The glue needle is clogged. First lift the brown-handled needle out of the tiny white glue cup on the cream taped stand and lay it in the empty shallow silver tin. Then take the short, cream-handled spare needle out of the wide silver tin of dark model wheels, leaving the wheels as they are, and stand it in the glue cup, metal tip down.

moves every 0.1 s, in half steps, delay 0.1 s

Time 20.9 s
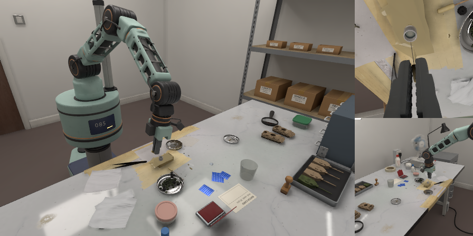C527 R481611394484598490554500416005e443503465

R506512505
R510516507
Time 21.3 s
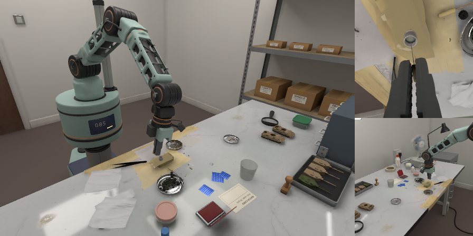C527 R483613395484598490554500416005e445504465

R505516506
hold
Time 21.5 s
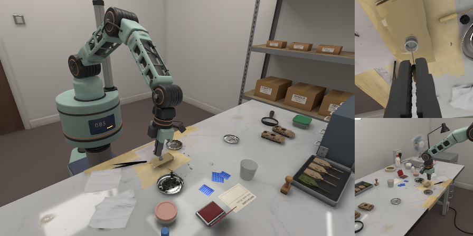C527 R483615395484598490554500416005e445505465

hold
R499498502500500500500
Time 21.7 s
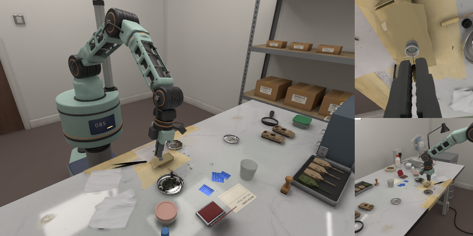C527 R483615395484598490554500416005e445505465

R500500500
hold
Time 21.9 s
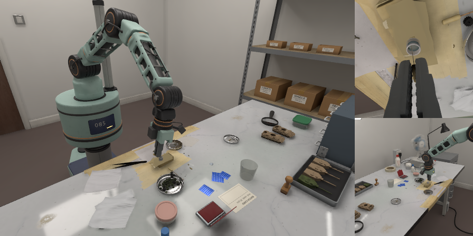C527 R483616395484598490554500416005e445505465

R503500500
hold
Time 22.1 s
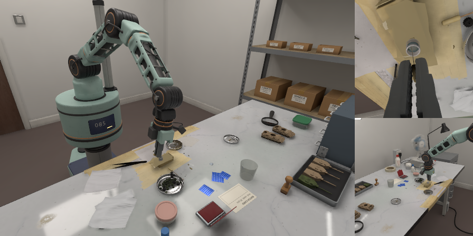C527 R483616395484598490554500416005e445506465

hold
hold
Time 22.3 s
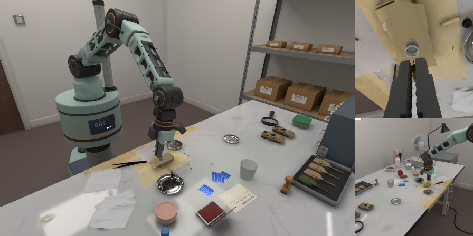C527 R484616395484598490554500416005e445506465

R497498500
R497498500500500500510
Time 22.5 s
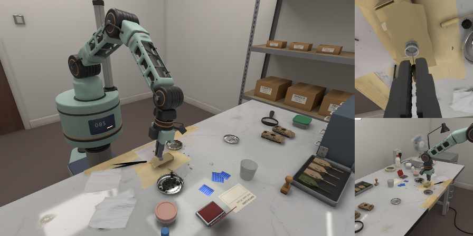C527 R484616395484598490554500416005e445506465

R497498500500500500506
hold
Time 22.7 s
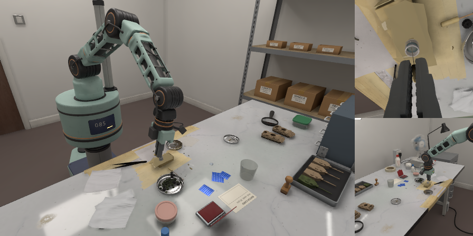C527 R483615395484598490554500416007e445506465

hold
R500496500
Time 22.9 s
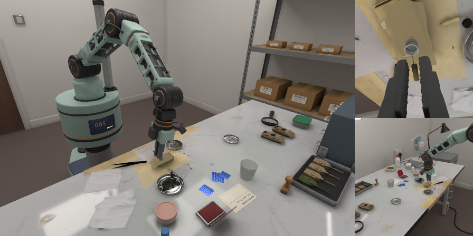C527 R483616395484598490554500416012e445506465

R503482502
R506466505501500498540
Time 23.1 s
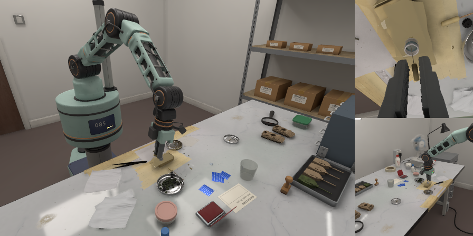C527 R484615395484598490554500416012e445505465

R511448508504500495540
R514438511507500490540
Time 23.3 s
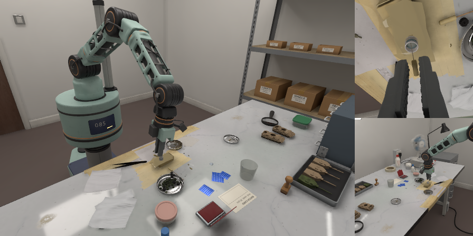C527 R484611396485598490554500416014e444503466

R522426514512500484540
R527418517514500478540
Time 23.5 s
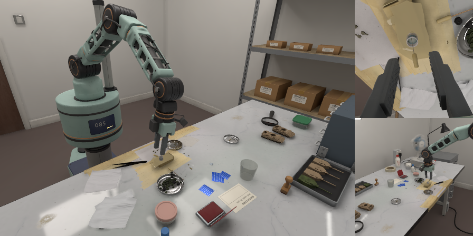C527 R486606397489599493554500416052e442500466

R525426516513500479528
R519442514512500484500
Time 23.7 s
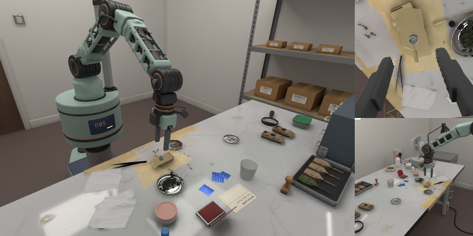C527 R489598398496600498554500416061e438497466

R513464509507500490500
hold
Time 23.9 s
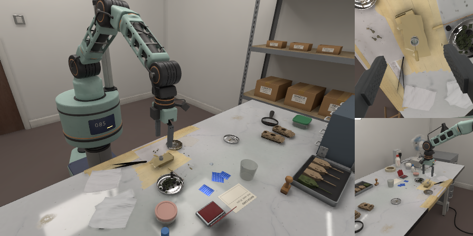C527 R490595399499600500554500416080e437495466

R502494501
R498498499
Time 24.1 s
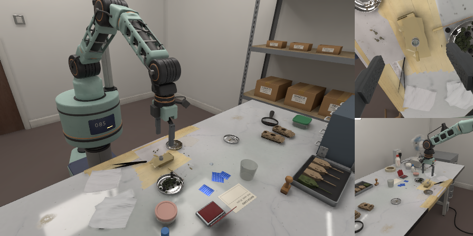C527 R490595399499600500554500416080e436495466

hold
hold
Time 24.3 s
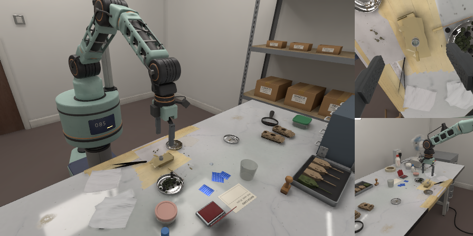C527 R490594399499600500554500416080e436495466

hold
hold
hold
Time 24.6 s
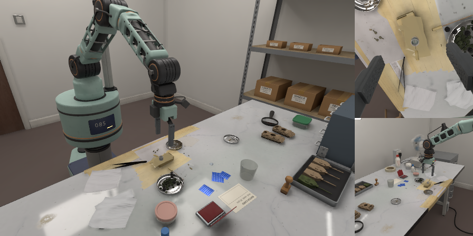C527 R490595399499600500554500416080e436495466

hold
hold
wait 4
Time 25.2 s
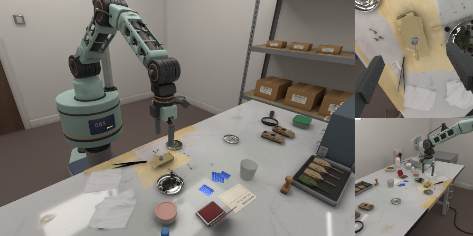C527 R490595399499600500554500416080e436495466

hold
hold
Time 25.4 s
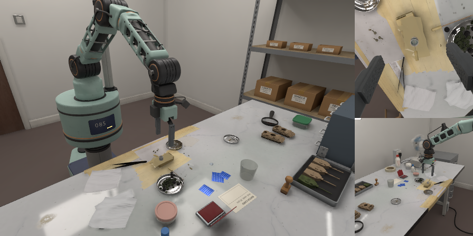C527 R490595399499600500554500416080e436495466

hold
hold
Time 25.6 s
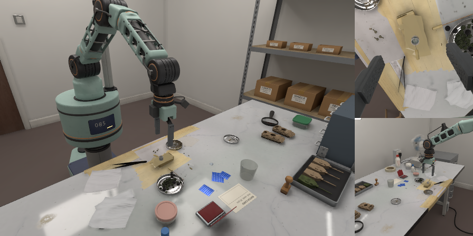C527 R489594399499600500554500416080e436495466

hold
hold
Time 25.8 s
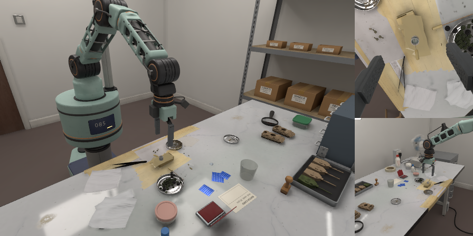C527 R489594399499600500554500416080e436495466

done
